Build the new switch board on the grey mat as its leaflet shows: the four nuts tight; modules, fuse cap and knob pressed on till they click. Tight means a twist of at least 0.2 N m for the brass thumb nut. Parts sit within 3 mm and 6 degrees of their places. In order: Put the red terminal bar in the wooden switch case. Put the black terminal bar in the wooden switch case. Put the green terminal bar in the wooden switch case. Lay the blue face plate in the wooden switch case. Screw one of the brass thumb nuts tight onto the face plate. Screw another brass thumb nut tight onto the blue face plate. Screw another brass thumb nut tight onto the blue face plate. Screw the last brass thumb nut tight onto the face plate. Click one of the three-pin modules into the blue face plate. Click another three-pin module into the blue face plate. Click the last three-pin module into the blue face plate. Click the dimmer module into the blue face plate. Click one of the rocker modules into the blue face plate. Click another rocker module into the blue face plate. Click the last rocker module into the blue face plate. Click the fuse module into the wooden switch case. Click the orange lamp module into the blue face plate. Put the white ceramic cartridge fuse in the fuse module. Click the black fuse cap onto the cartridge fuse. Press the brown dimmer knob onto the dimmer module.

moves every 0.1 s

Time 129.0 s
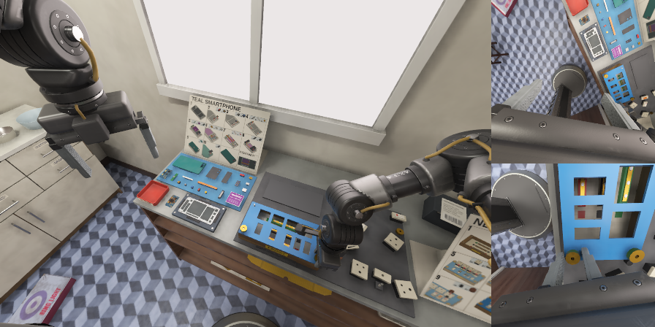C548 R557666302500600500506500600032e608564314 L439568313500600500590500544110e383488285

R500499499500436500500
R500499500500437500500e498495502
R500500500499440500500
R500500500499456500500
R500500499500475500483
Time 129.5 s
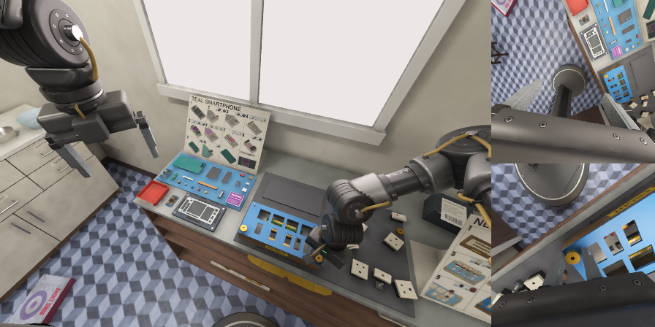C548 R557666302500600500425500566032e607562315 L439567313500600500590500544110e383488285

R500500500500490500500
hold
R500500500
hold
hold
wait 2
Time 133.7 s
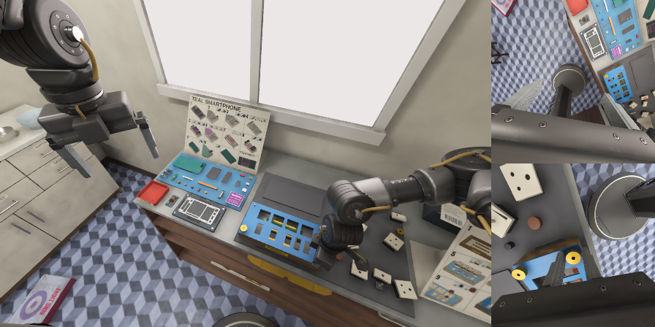C548 R557666302500600500461500408031e612571310 L439568313500600500590500544110e383488285

R500500499500436500500
R500500499500437500500
R500500500500437500500e498494503
R500500500500436500500
R500499500500437500500
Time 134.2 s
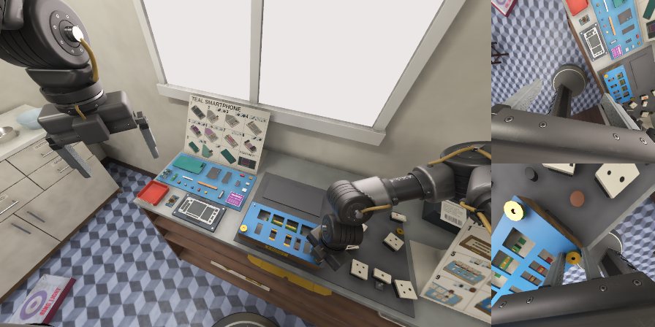C548 R557666302500600500563500422031e611569311 L439568313500600500590500544110e383488285

R500499500500438500500
R500500500500437500500e498494503
R500500500500437500500
R500500500500437500500
R500500500500436500500
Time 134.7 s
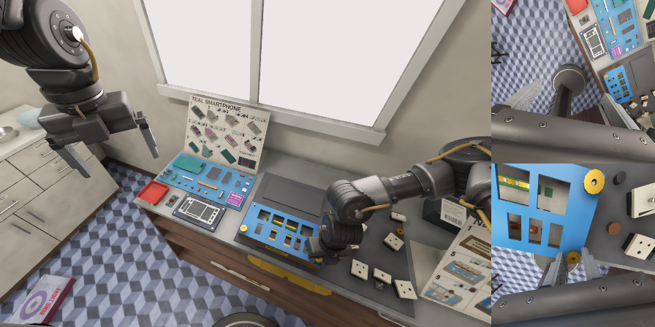C548 R557666302500600500600500507031e610567312 L439568313500600500590500544110e383488285

R500500500500436500500
R500500500500437500500e497495503
R500500500500437500500
R500500500500437500500
R500500499500437500500e497496502
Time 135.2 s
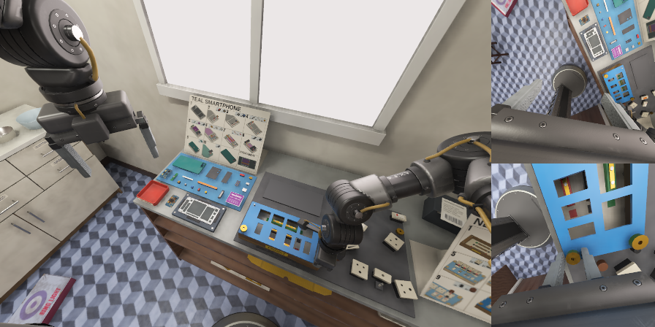C548 R557666302500600500541500591031e608565313 L439567313500600500590500544110e383488285

R500500499500436500500
R500499500500436500500
R501500500500437500500e499494502
R500500500500440500500
R500500500500456500500
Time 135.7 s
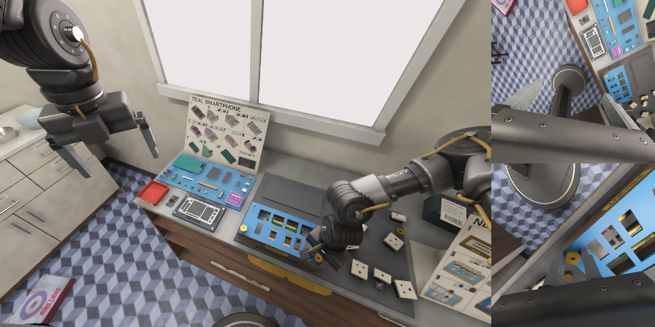C548 R557666302500600501433500574031e607563314 L439568313500600500590500544110e383488285

R500500500499475500484
R500500500499490500500
hold
hold
hold
hold
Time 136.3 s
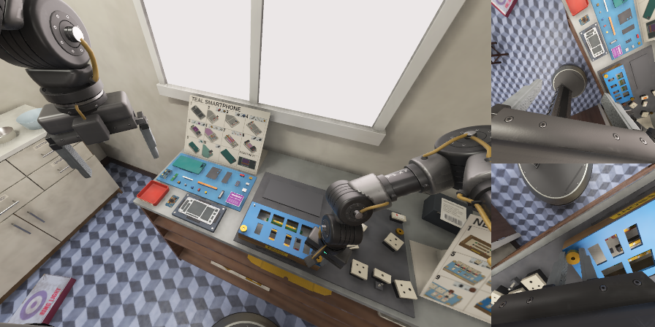C548 R557666302500600500423500564023e607563315 L439568313500600500590500544110e383488285

R500500500500524500500
R500500500500548500490
R500500500501562500500e503502499
R500500500501563500500
R500500500500563500500
